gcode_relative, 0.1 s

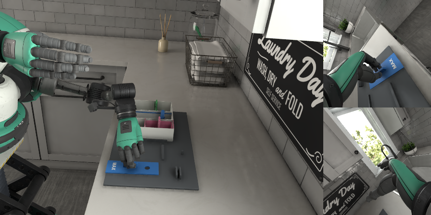R 448 -261 1345, 89 41 -17, 44 -87 21, 96, tips 15 -12 123, 21 106 124, 4 106 125, -13 107 122, -28 104 102. L 536 -101 945, 26 -1 -97, -7 100 -3, 3, tips 15 -36 125, 24 -55 126, 6 -55 125, -10 -40 65, -22 -40 58. Base. Camera 619 -796 1521, 0 88 -47, 100 4 7

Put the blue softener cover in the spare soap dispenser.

T2 G91 G1 X0.2 Y0.1 Z2.2 A0.0 B0.0 C0.0 S0.0
T2 M100 (thumb) 0.4 -1.3 -0.3
T2 M100 (middle) -0.2 1.0 -0.4
T2 M100 (ring) 0.0 0.1 -1.6
T2 M100 (little) 1.0 0.0 -1.4
